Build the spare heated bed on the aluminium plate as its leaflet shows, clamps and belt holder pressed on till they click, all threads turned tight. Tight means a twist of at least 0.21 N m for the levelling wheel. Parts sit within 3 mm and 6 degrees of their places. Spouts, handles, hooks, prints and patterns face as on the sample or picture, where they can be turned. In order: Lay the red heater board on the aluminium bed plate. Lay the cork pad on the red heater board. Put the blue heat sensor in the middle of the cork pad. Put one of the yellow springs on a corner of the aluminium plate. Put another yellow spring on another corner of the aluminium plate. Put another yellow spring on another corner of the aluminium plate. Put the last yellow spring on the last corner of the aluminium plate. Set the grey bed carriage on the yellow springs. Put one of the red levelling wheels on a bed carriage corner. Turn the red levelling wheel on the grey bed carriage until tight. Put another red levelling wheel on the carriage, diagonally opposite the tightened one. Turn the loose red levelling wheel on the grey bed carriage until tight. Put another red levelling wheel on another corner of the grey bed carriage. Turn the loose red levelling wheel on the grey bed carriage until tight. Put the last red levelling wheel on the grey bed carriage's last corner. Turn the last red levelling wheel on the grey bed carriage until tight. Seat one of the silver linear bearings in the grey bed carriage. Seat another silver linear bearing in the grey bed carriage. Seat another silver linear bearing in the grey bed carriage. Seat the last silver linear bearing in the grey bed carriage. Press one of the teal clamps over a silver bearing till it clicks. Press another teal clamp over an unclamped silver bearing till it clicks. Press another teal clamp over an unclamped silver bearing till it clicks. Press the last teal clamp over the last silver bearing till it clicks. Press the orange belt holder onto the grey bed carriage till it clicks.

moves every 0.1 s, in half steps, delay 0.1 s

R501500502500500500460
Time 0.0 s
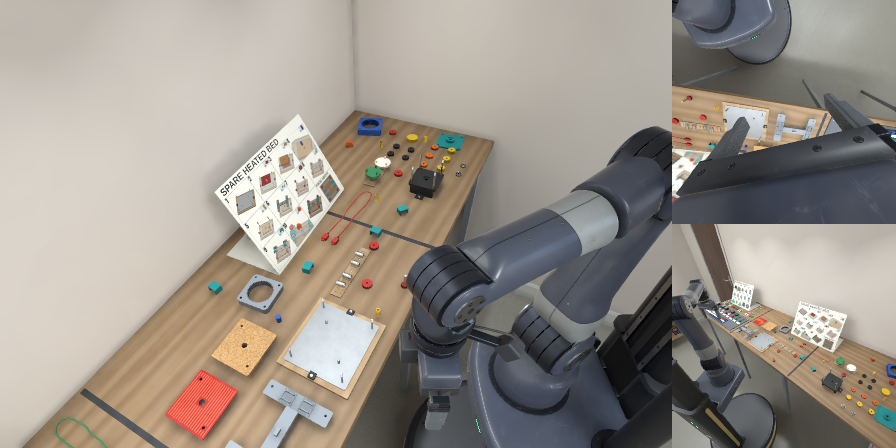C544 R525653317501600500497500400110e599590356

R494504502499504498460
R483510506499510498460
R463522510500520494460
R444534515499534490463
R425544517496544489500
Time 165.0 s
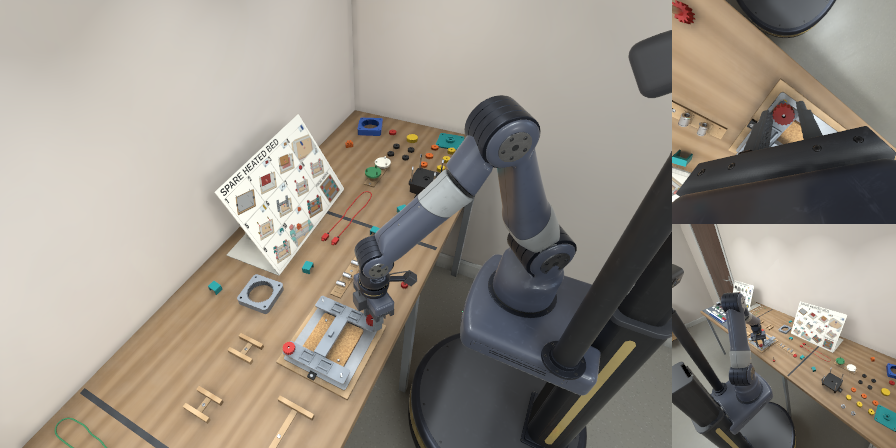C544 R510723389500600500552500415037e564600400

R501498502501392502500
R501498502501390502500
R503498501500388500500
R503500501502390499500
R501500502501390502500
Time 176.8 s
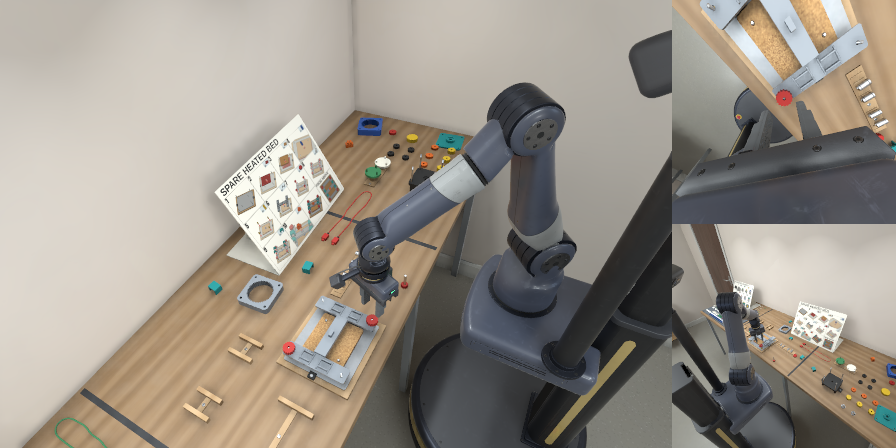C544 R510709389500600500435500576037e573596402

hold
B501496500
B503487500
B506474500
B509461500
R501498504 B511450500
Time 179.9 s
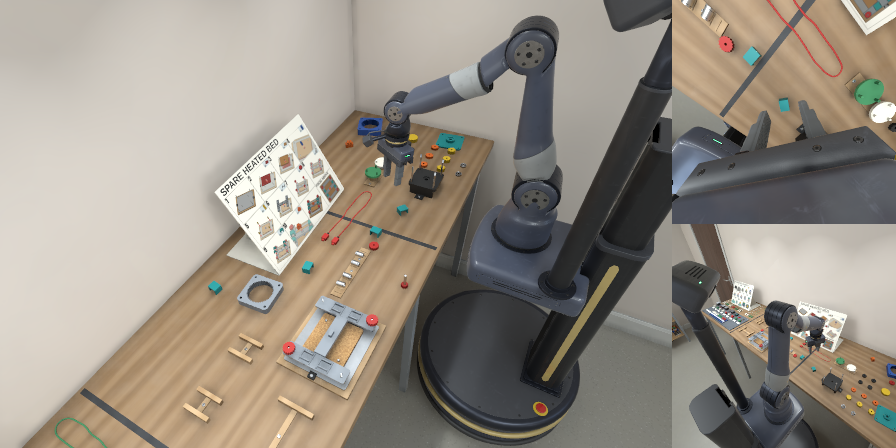C544 R531700499495600497450500586043e597593470

R511500606501508502500
R511500606501510502500
R511498606499510503500
R512498604499508504500
R513500606501508504500
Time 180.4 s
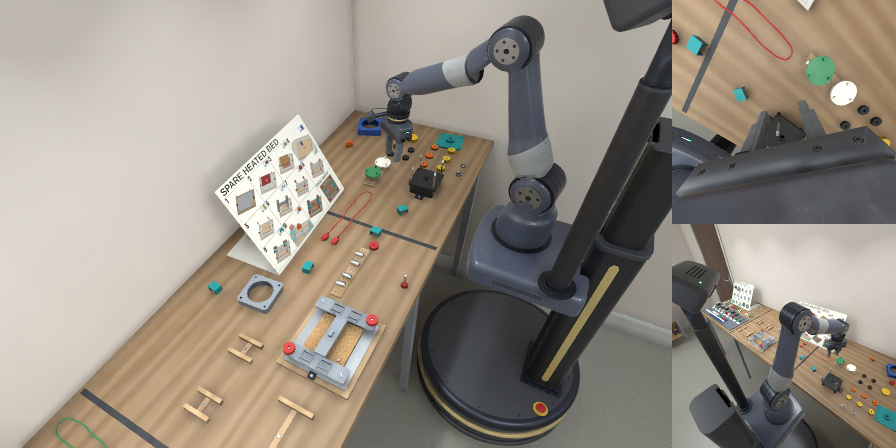C544 R534700528492600495457501590043e593596482

R511500606501510502500
R510498604501510502500
R512498604501508502500
R512498604499508503500
R513500606499510503500
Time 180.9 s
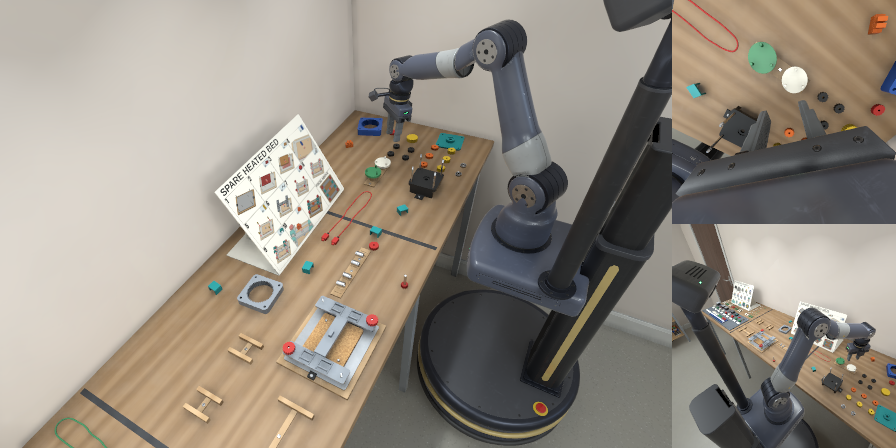C544 R537700556489599496465500594043e590603497

R512500604501510504500
R510498604501510504500
R510498604501508502500
R511500602501508502500
R511500602499510504500
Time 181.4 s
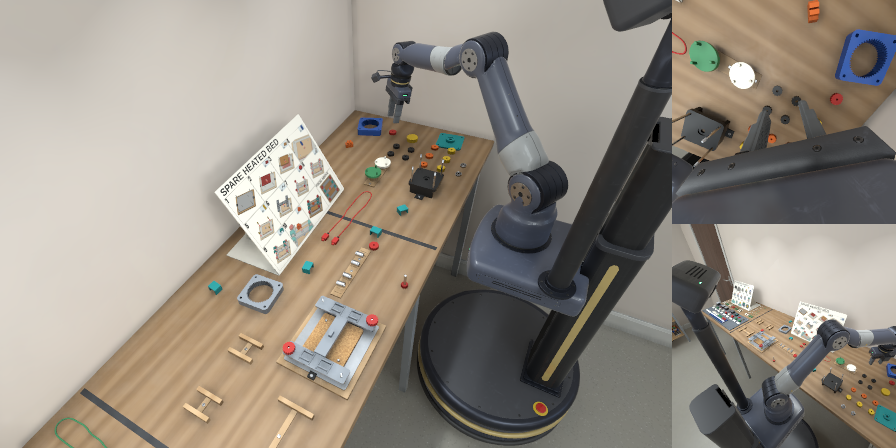C544 R539700585487599496473500596043e587616515

R511504602499510504500
R511510602501508504500
R508520586501508504500
R506532568501506502500
R503548539
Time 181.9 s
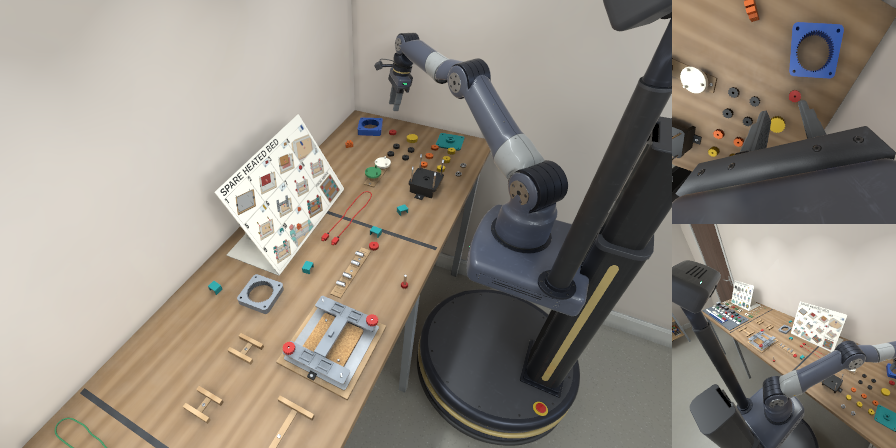C544 R542704611483598496481501598043e586641534

R503562516
R501568502
R500572500
R500558500
R500538500
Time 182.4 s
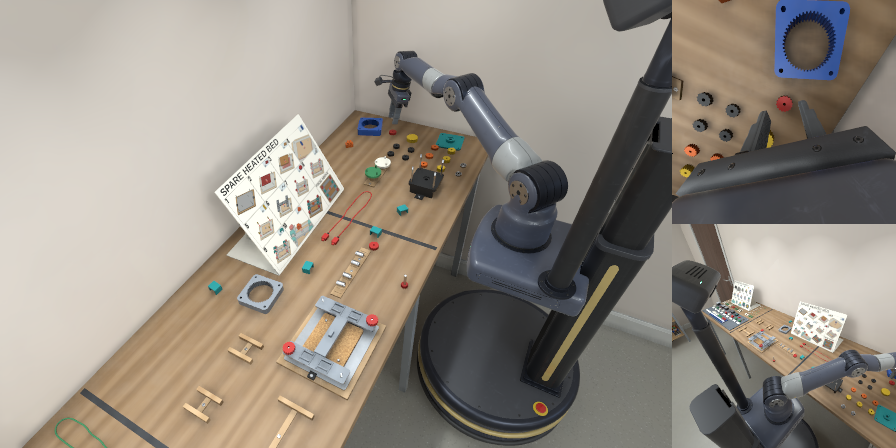C544 R542722615483599496481501598043e585654540

R501520497
hold
hold
hold
hold
R501496496
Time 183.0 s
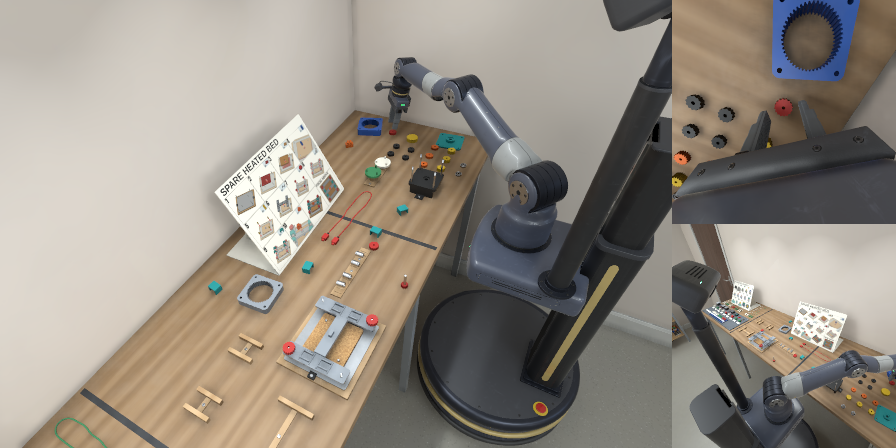C544 R542726615483599496481500598043e585655540

hold
R501496496
hold
hold
hold
R501508497
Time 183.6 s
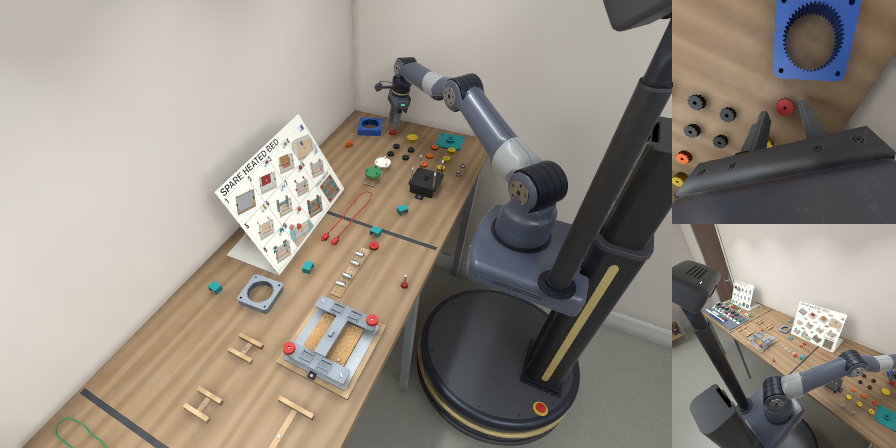C544 R542725614483599496481500598043e585654540

R501520497
R501530497
R501534497
R501528497
R501516497
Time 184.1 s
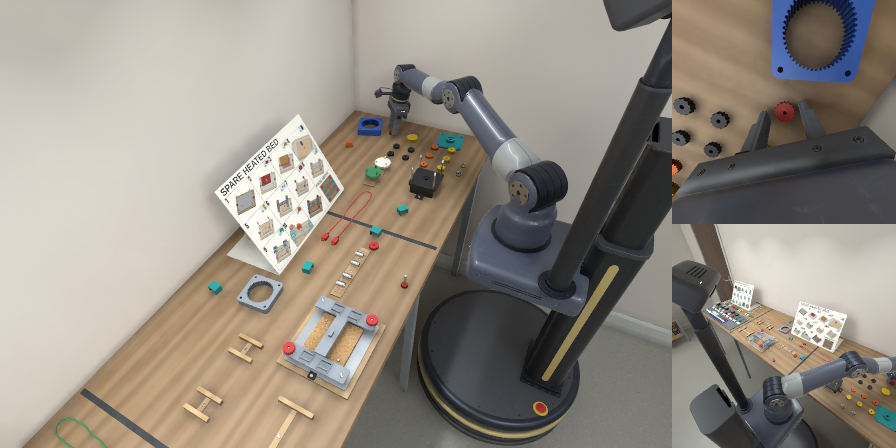C544 R542733614483599496481501598043e585656540

R501506497
hold
hold
R501498497501502502460
R501498497501502502460
R502498499500500500460
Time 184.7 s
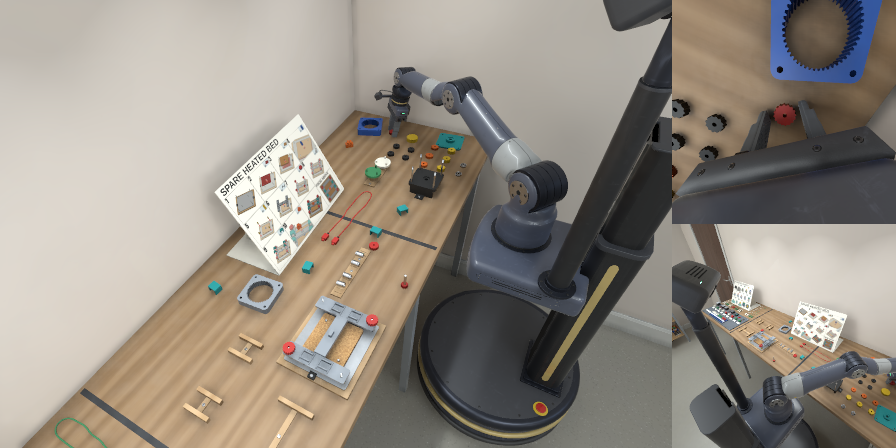C544 R542734614483598497482500598041e585656540

hold
hold
hold
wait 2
R501480497
R501460496
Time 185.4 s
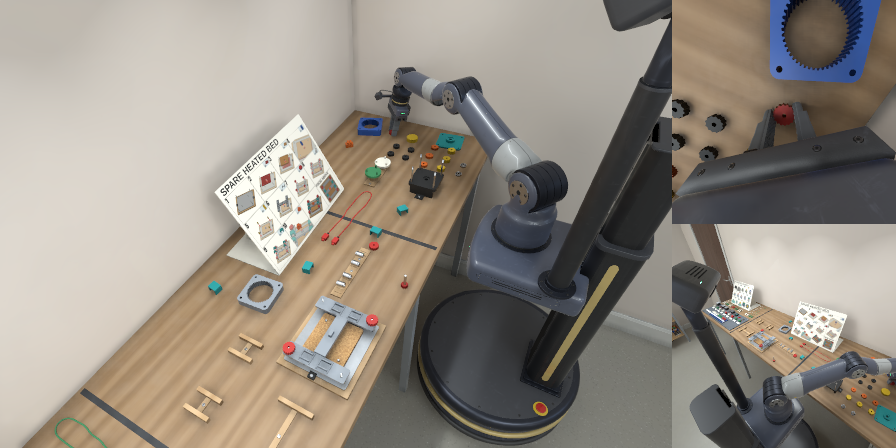C544 R542734614483598496482500598028e585657540

R499432490
R495416479500498500500
R485422450502496499500
R477444421500494500500
R471468402500494500500
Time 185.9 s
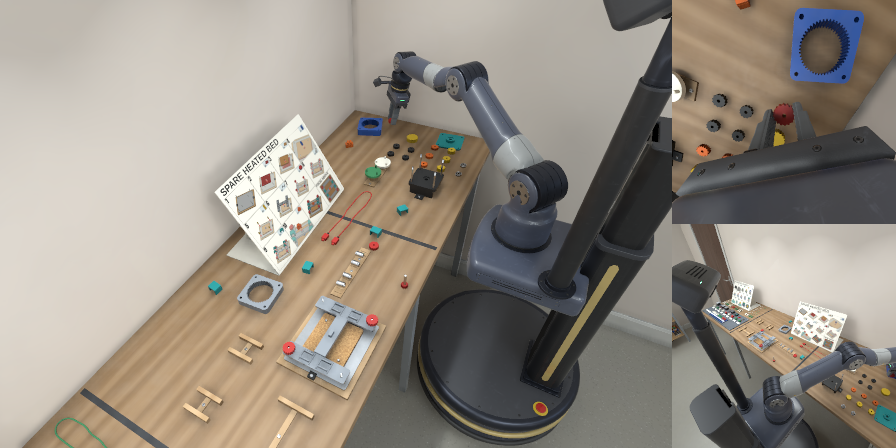C544 R540717607483598497480499598028e585643535

R471486396500492500500
R470494392500492500500
R470498392498492501500
R470498392498492501500
R470498392498492501500
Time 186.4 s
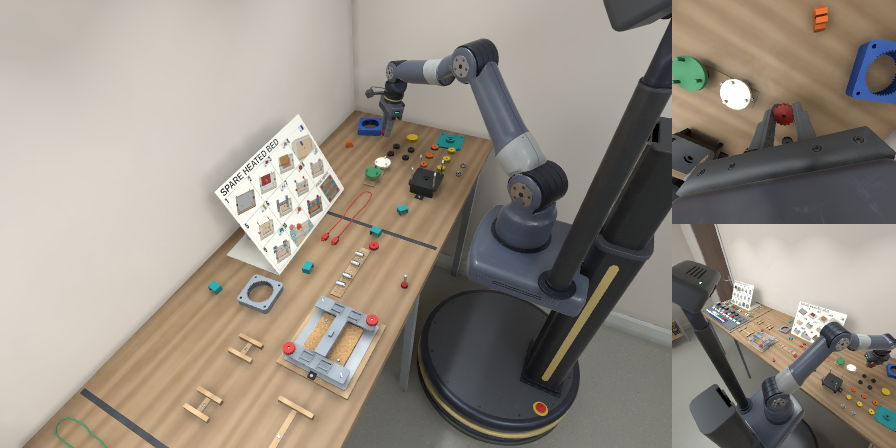C544 R531714578483598496473499596028e583621518

R468498395500492500500
R468500393500492500500
R468500395498492501500
R468498395498494501500
R470498394500494500500
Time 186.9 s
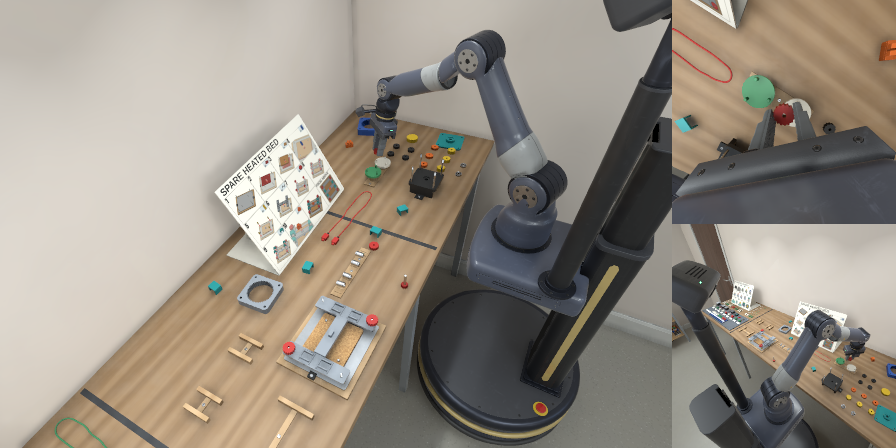C544 R522714549483598494466500594028e581610503

R470498394500492500500
R468498393498492501500
R468498395498492501500
R470498394500492500500
R470500394500492500500
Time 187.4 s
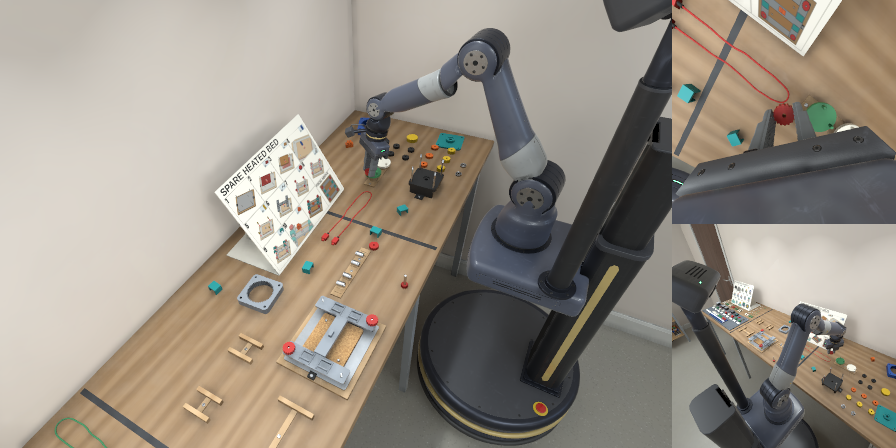C544 R513714520484598494459499591028e579604488

R471500396498492501500
R468500395498492501500
R468498395498492501500
R468498395498492501500
R470498394500492500500
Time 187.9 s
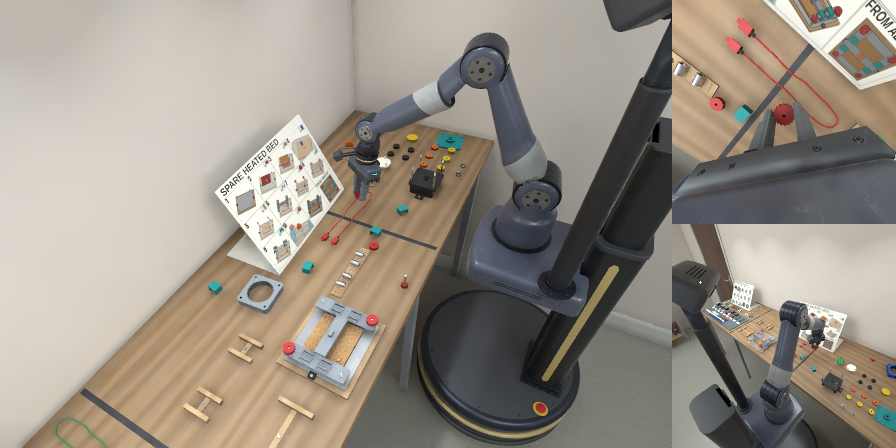C544 R504714492485599492453500588028e576602476

R470498394500492500500
R470498394498492501500
R468498395498492501500
R469498396498492501500
R471500396498494501500
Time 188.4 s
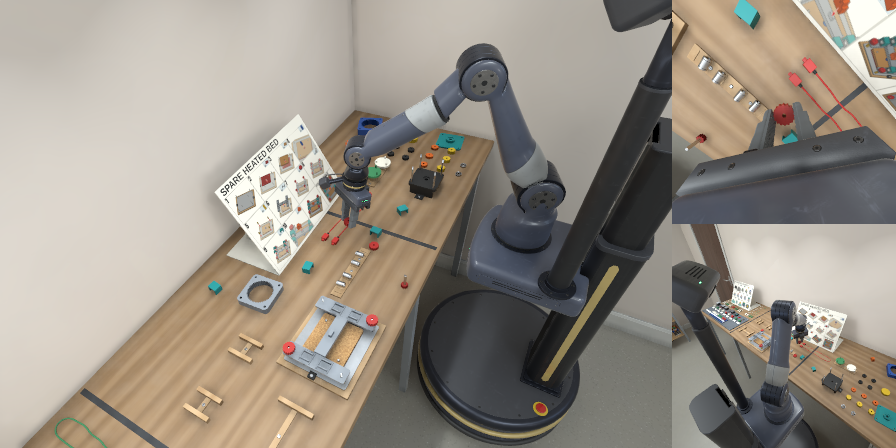C544 R496714463486599491446500584028e571604464

R471500396498494501500
R471498396500492500500
R471498396500492500500
R470498394498492501500
R471500396498492501500
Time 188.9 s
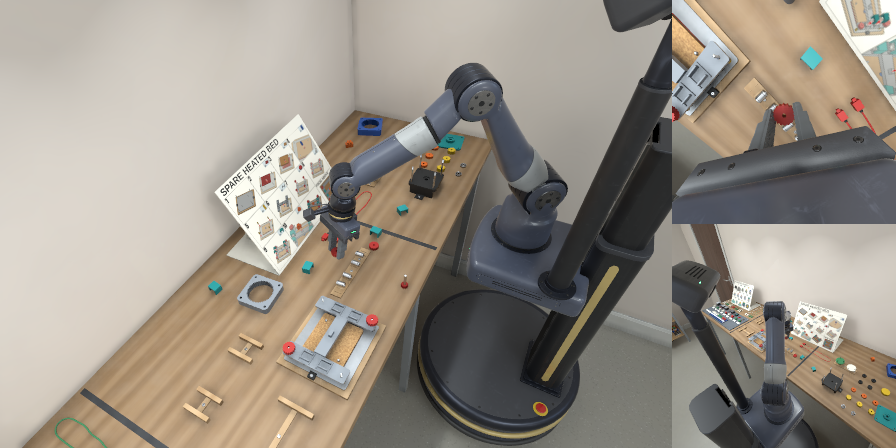C544 R487714434487599491441500581028e565608452

R472502400499492503500
R472506406499492503500
R475512415498494501500
R484518440
R493520467500498500500
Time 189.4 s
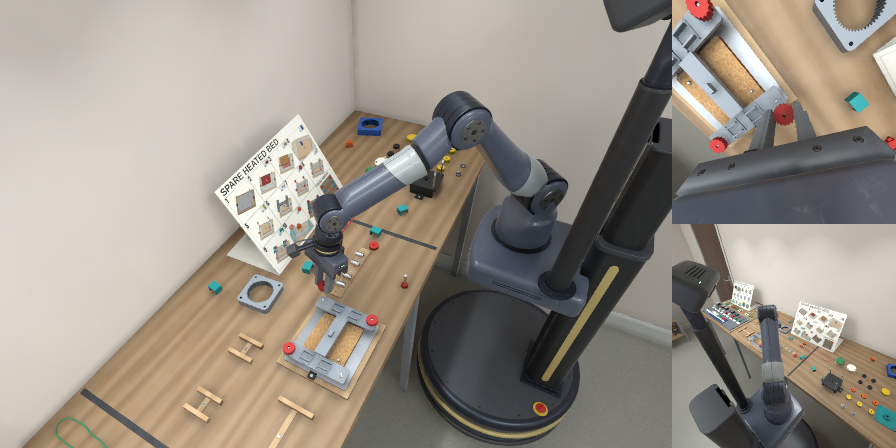C544 R479716408487599489436500577028e558617439

R498512488
hold
hold
R503500501
hold
R503504501
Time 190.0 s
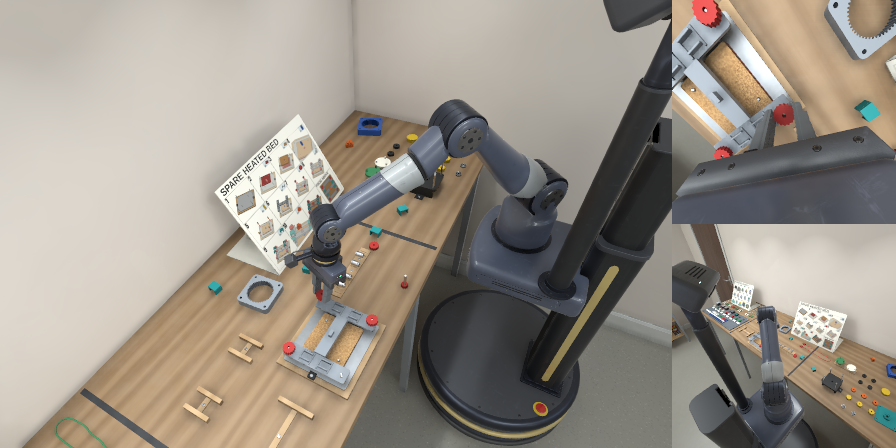C544 R478719405487599489435500576028e556620437

R501508504
R501510504499500498500
R503508501
R502506499
R503508501
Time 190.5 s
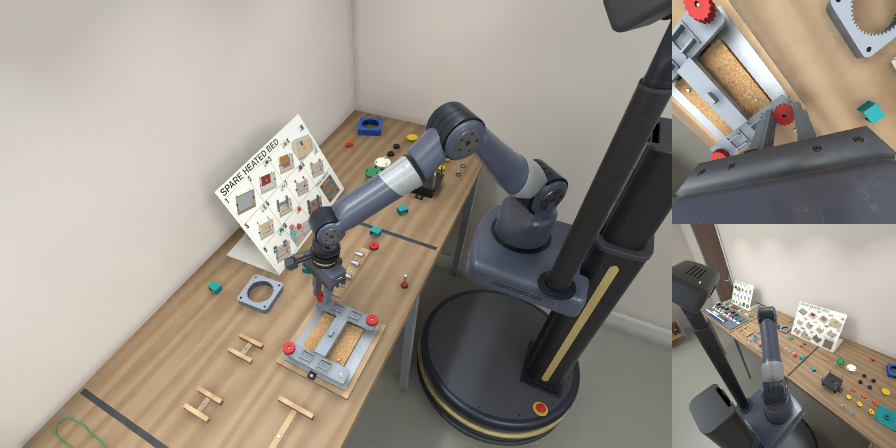C544 R478721406488599489435501576028e555621437

R501508502
R501504502
R501502502
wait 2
R501502502500500500513
hold
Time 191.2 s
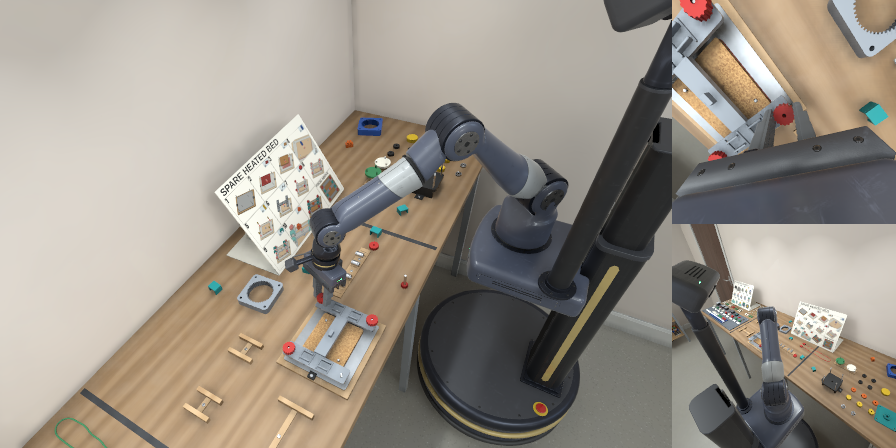C544 R478723406488599489435500576028e554622436

hold
R502498499
R504498501505500496500
R505498502513500487500
R505498502515490482500
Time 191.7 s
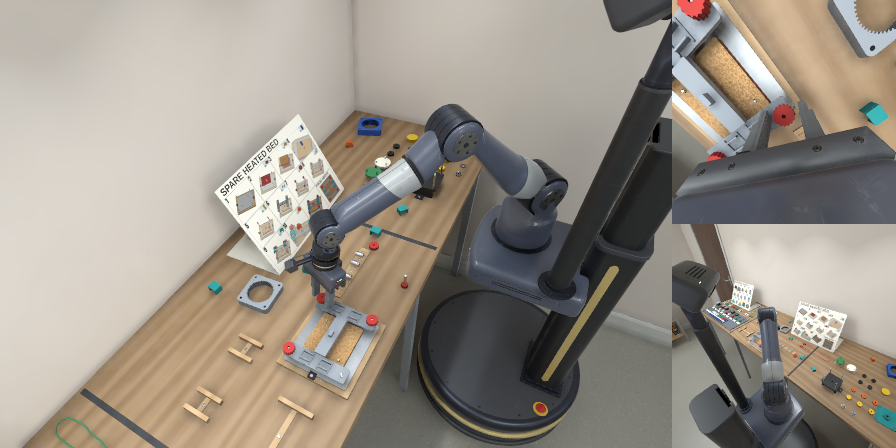C544 R478723406489599491435500576041e554622436

R503498503514472487500
R503498503510448492500
R503498501506420498500
R502498499502404499500
R503498501500400500500
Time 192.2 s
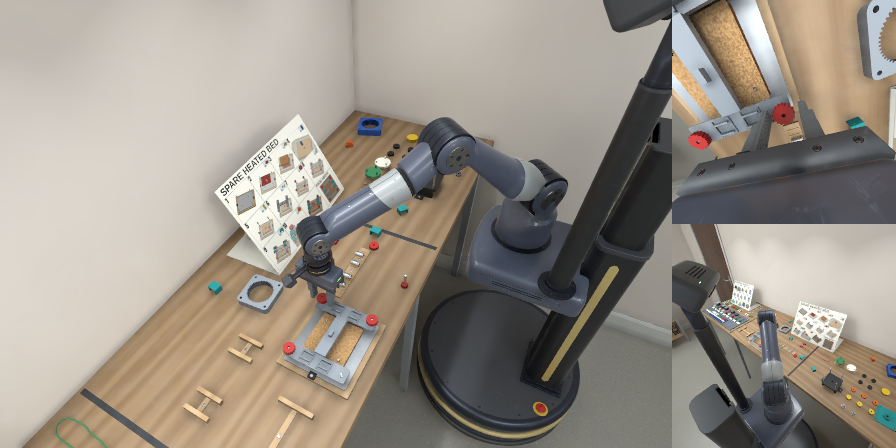C544 R478723406500600500411500546041e550628433

R503498501500398500500
R503498501501398502500
R502498499501396502500
R503498501500398500500
R501498502502398499500
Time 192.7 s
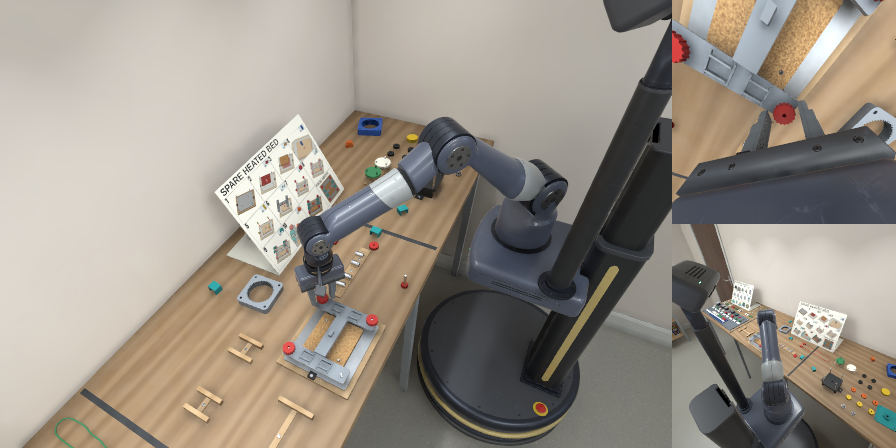C544 R479723406500600500411500454041e551628433

R501500502502396499500
R502500499500396500500
R503498501500396500500
R503498501501396502500
R503498501501398502500
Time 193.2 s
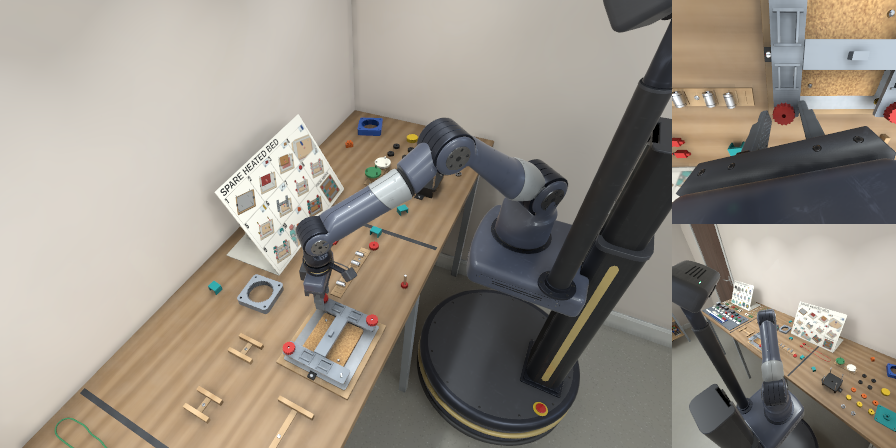C544 R478723406500600500489500401041e550628433

R503498501502398499500
R503498501502398499500
R502498499500396500500
R502498499500396500500
R501498502501398502500
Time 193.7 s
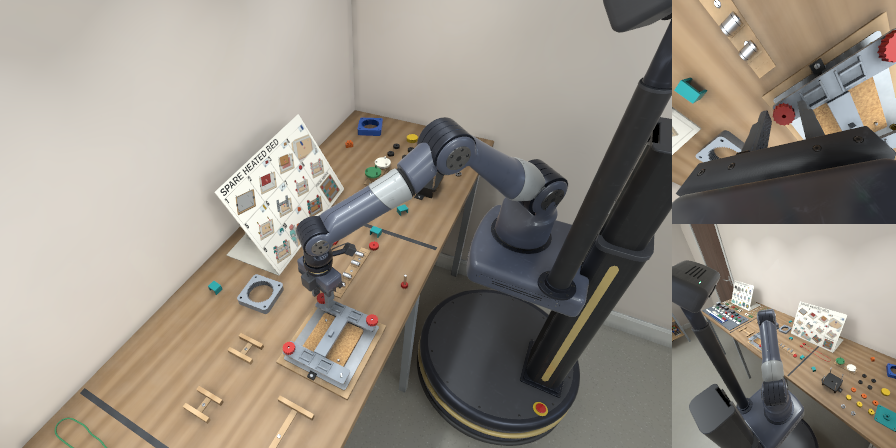C544 R479723406500600500576500435041e550628433

R503498501501398502500
R503498501502398499500
R503498501502396499500
R503500501501398502500
R503498501501398502500
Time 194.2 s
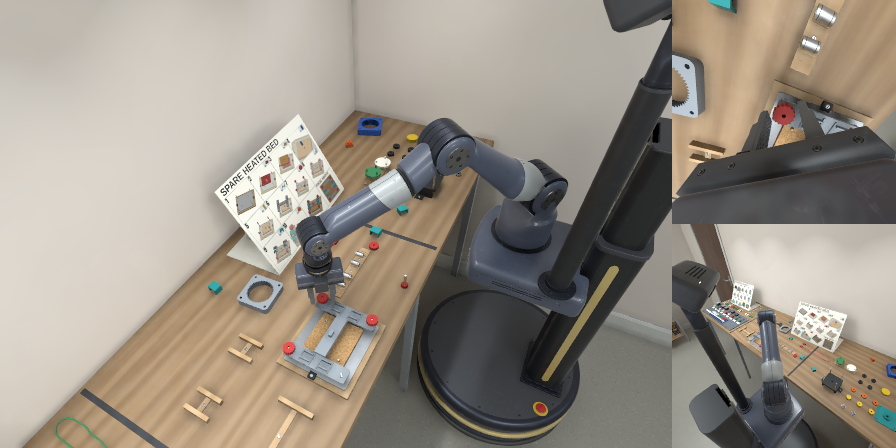C544 R479723406500600500597500526041e550628433

R503498501500398500500
R500498500500398500500
R501498502501400502500
R503498501503404501500
R503498501502418499500
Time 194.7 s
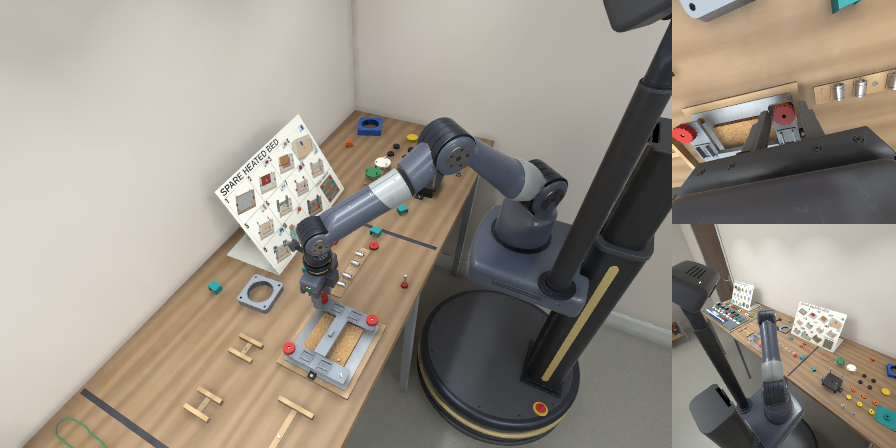C544 R478723406500600500535500594041e550628433

R502500499500444500500
R503498501500468500460
R503498501500486500500
hold
hold
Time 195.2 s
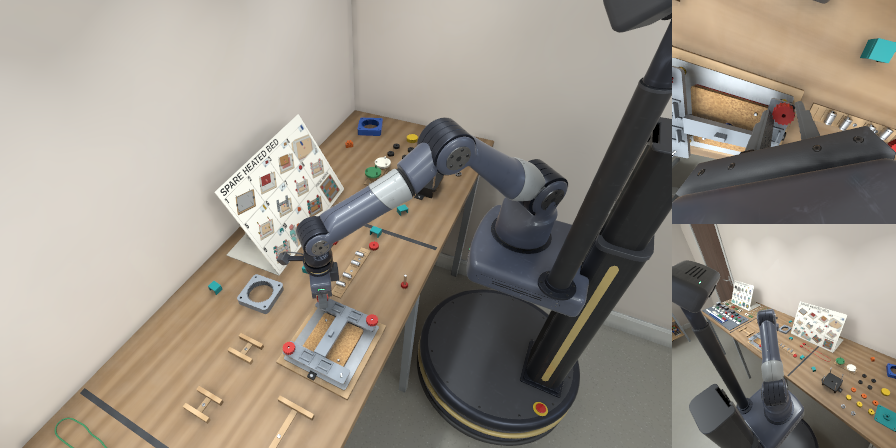C544 R479723406500600500488500599029e550628433

hold
hold
R501498502500526500500
R501498502498570501500
R501498502498600501500
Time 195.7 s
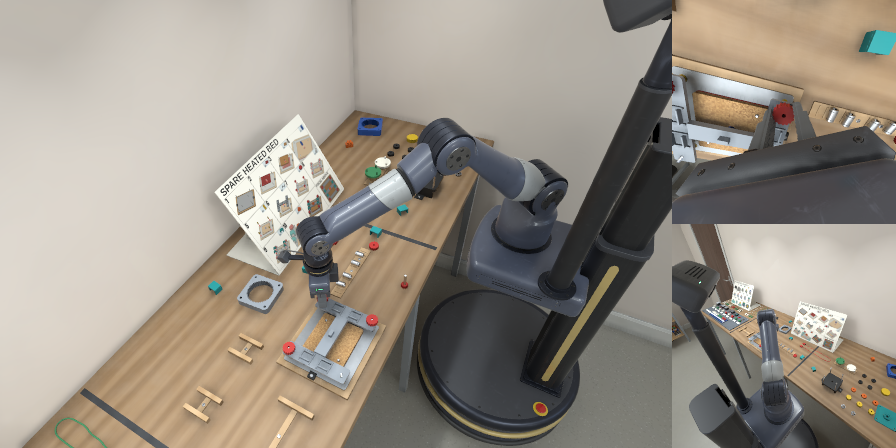C544 R479723406500600500503500600028e550628433

R501498502498608501500
R501498502498608501500
R501498502498610501500
R503498501498610501500
R503498501498610501500
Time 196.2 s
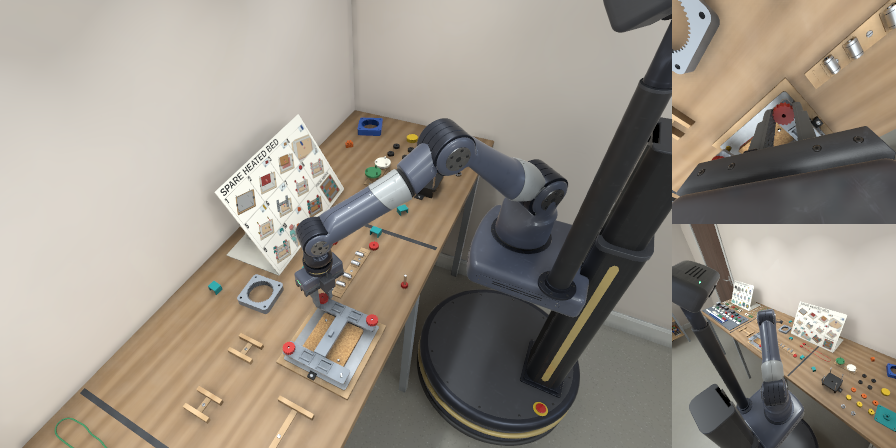C544 R479723406500600501587499550028e550628433

R503498501498610501500
R503498501498610501500
R503498501499610503500
R503498501499610503500
R503498501498610501500
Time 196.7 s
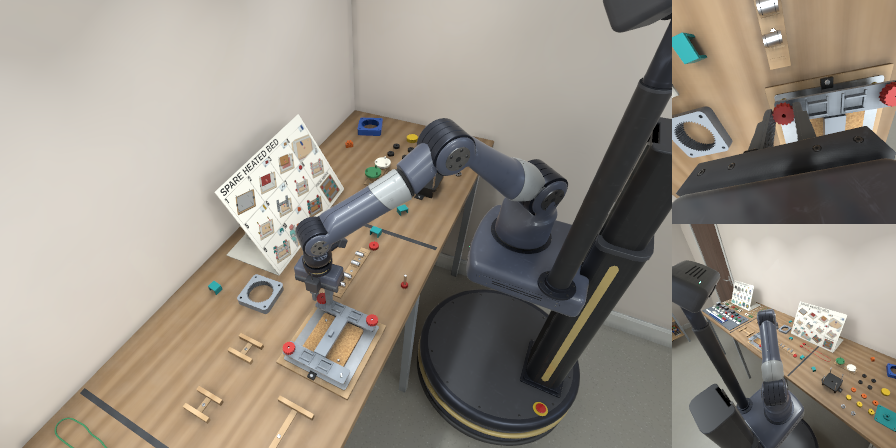C544 R478723406500600500587500452028e550628433

R503498501498610501500
R503498501498610501500
R503498501498610501500
R503498501498610501500
R503498501498610501500
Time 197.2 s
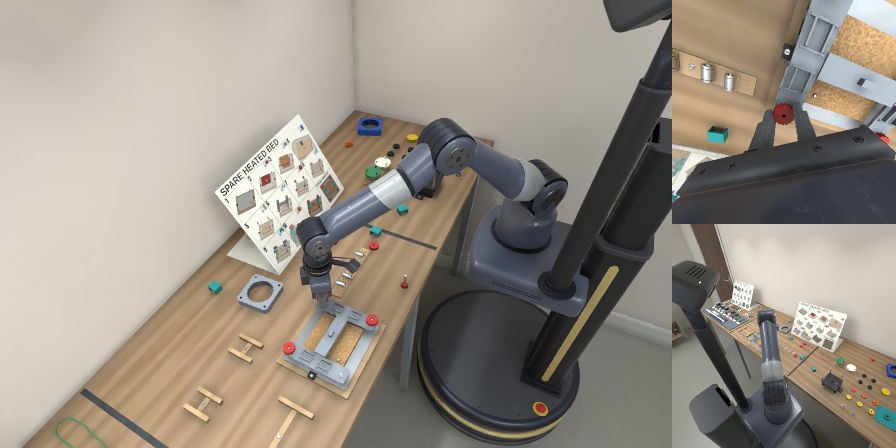C544 R478723406500600500503500400028e550628433

R503498501498612501500
R503498501498610501500
R503498501498608501500
R503498501496608501500
R503498501496610501500
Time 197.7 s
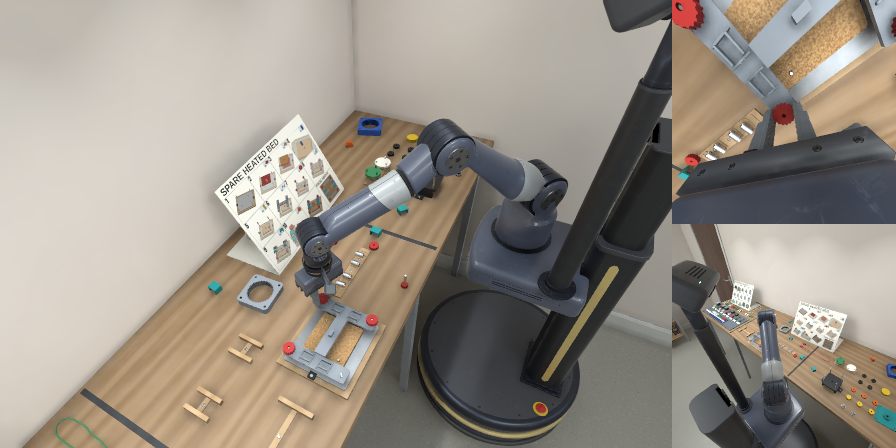C544 R478724406501600501416501446028e550628433

R503498501499612503500
R502498499499610503500
R502498499499610503500
R502498499499610503500
R502496499499612503500
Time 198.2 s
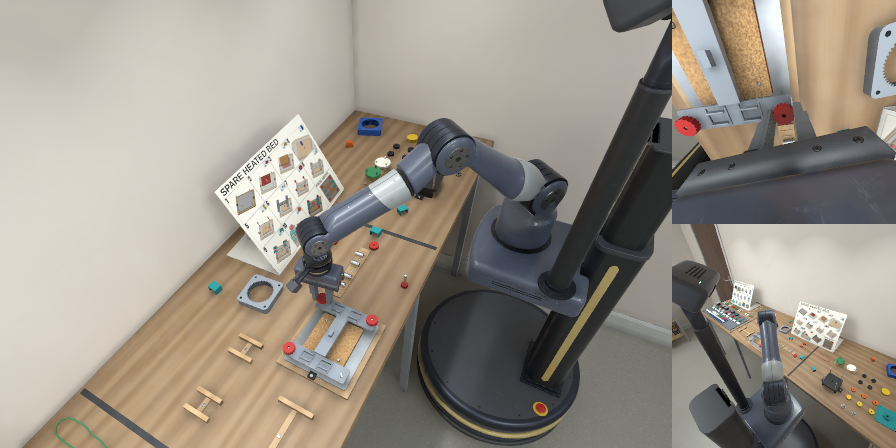C544 R479724406501600500411500545028e550628433

R503496501498586501500
R503496501498542501500
hold
hold
R502496499500500500510
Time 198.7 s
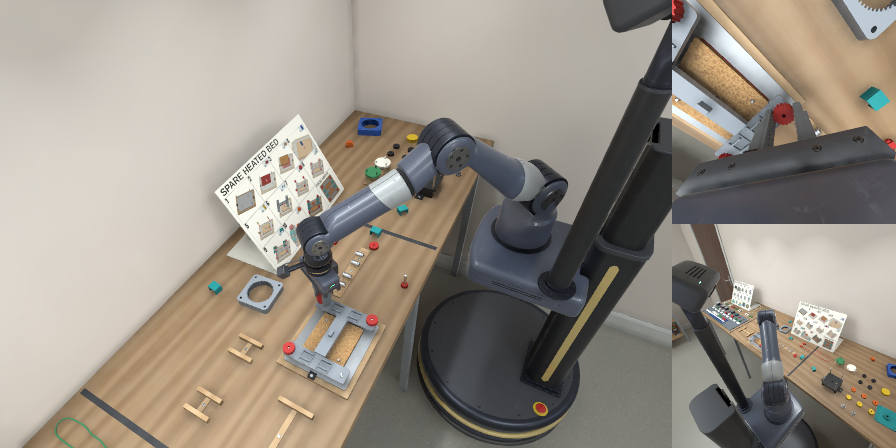C544 R479724406500600500443500582028e550628433

R502496499500500500509
R503498501
hold
R501498502500492500500
R501498502500454500500
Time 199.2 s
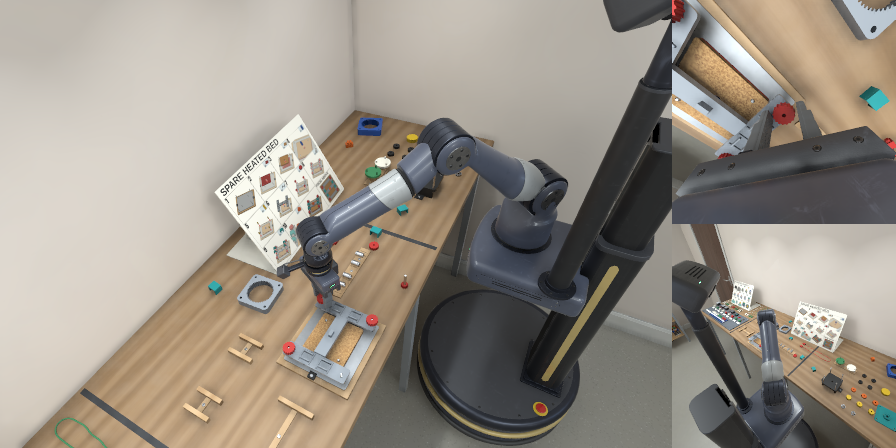C544 R479723406500600500443500582037e550628433

R503498501501412502500
R502498499501394502500
R502498499500390500500
R503500501500390500500
R503498501500392500500
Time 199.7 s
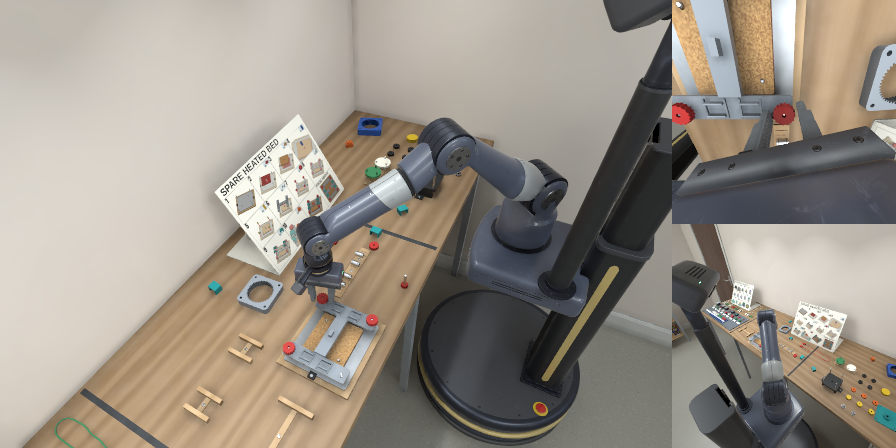C544 R478723406500600500401500511037e550628433

R503498501502390499500
R501498502503388501500
R503498501500392500500
R503498501500392500500
R503498501500390500500
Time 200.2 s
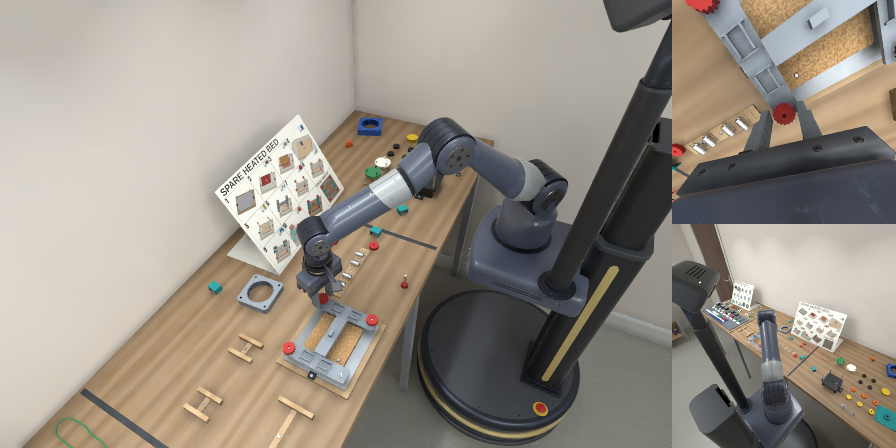C544 R479723406500600500439500421037e550628433

R502498499500390500500
R500498500501392502500
R501498502503390501500
R503498501502390499500
R503498501500392500500
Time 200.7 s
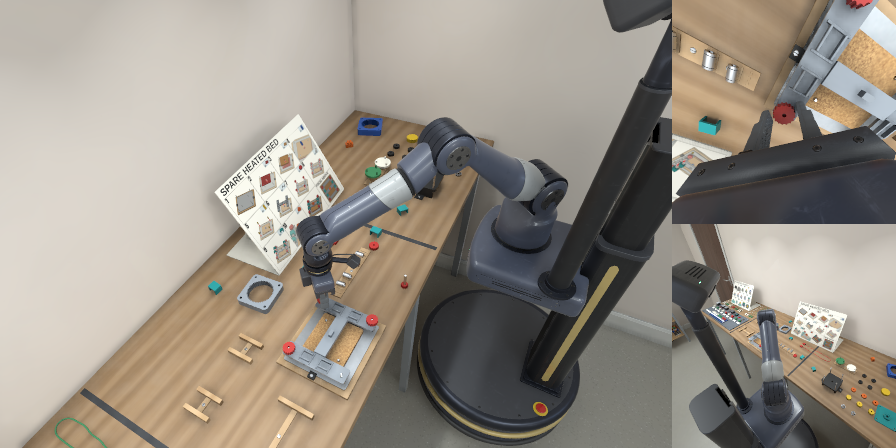C544 R478723406500600500538500407037e550628433

R503498501500390500500
R503498501501390502500
R502500499501392502500
R503498501503390501500
R503498501502390499500
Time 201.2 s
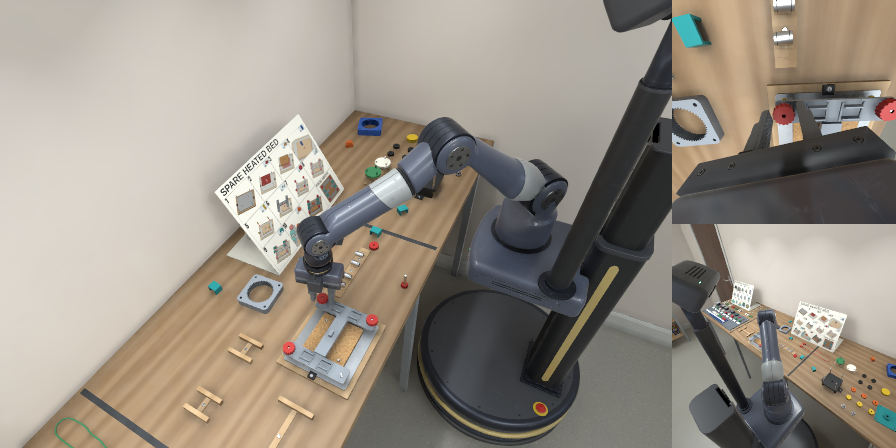C544 R479723406500600500599500485037e550628433

R503498501502390499500
R501498502500390500500
R502498499500392500500
R503498501501392502500
R503498501501388502500
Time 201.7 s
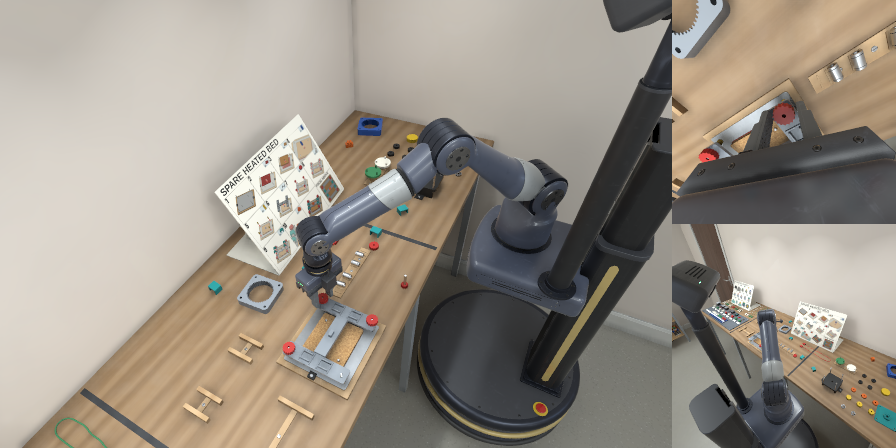C544 R479723406500600500564500577037e550628433

R503498501500388500500
R500498500500398500500
R501498502501438502500
R503498501501478502500
hold
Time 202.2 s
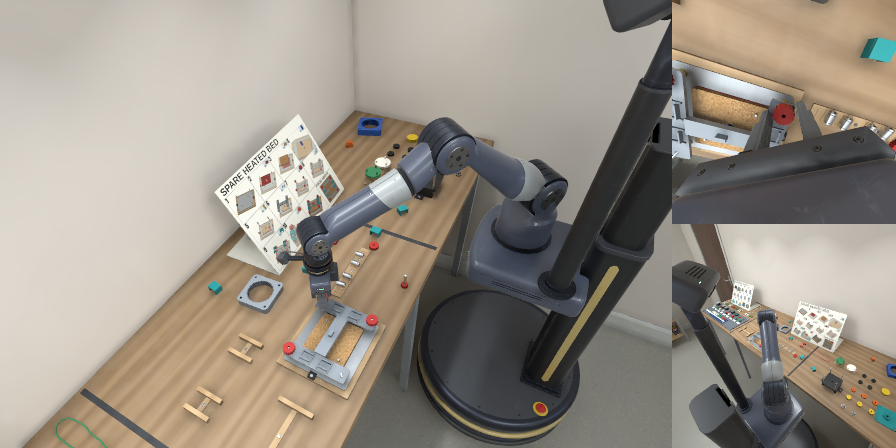C544 R478723406500600500489500599037e550628433

R503498501500500500463
hold
hold
hold
R503498501500508500500
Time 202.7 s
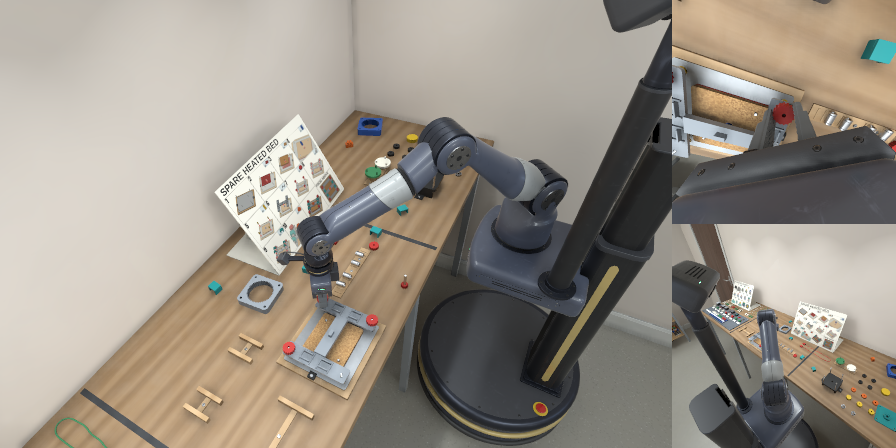C544 R479723406500600500488500599028e550628433

R503498501500546500500
R503498501500588500500
R501498502497606499500
R501498502497610499500
R501498502498610501500
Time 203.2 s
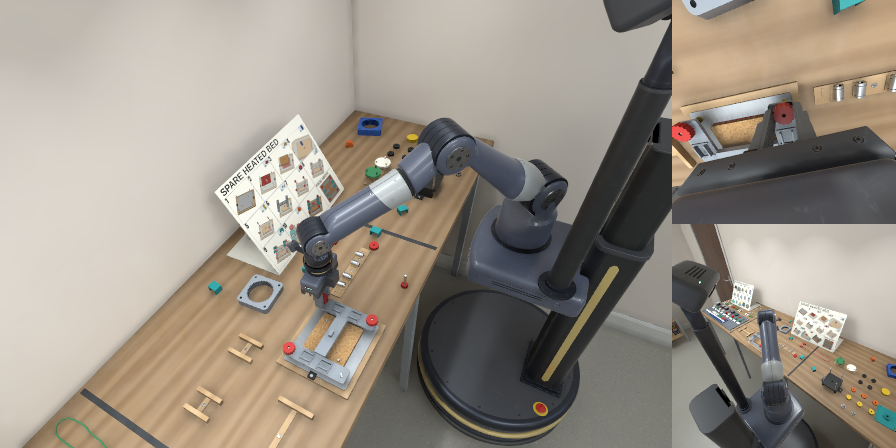C544 R479723406500600500550500586028e550628433

R503498501498610501500
R503498501498610501500
R503498501498610501500
R503498501498610501500
R503498501498608501500
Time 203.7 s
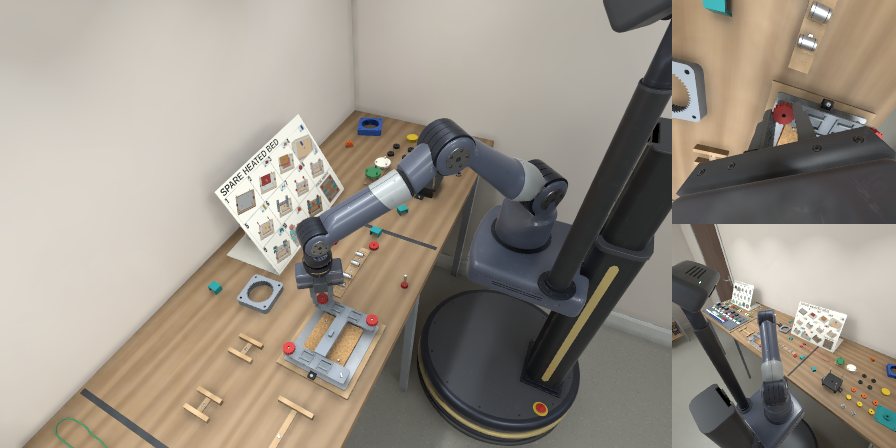C544 R479723406500600500600500500028e550628433

R503498501498610501500
R503498501498610501500
R503498501498610501500
R503498501498608501500
R503498501498610501500
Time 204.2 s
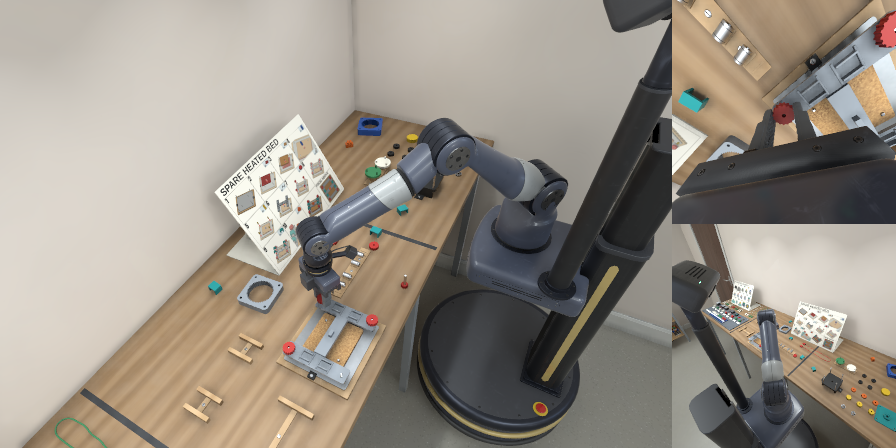C544 R478723406500600500552500415028e550628433

R503498501498612501500
R503498501498608501500
R503498501498608501500
R503498501498610501500
R503498501498610501500
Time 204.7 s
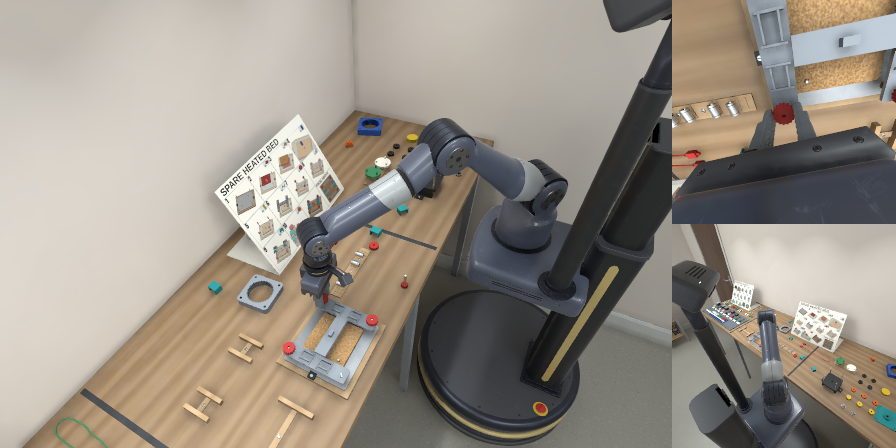C544 R478724406500600501453501412028e550628433

R503498501496610501500
R503498501496610501500
R503498501498610501500
R503498501498610501500
R502498499499612503500
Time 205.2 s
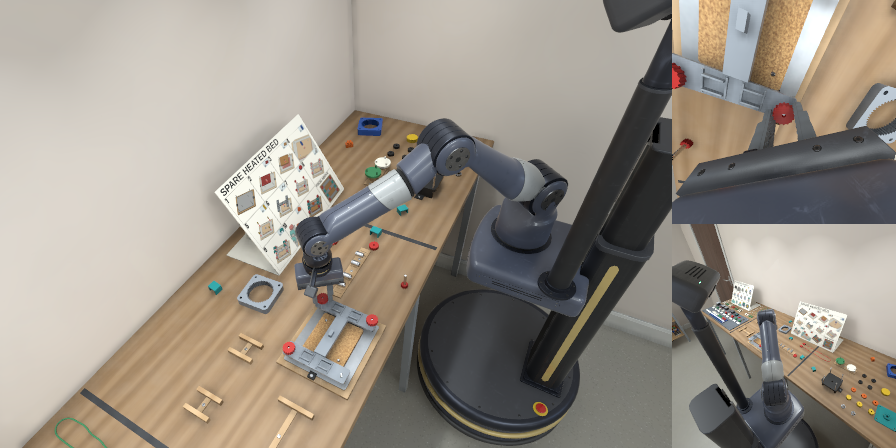C544 R479724406501600501400501495028e550628433

R502498499499610503500
R502496499499610503500
R503496501499604503500
R503496501499564503500
hold
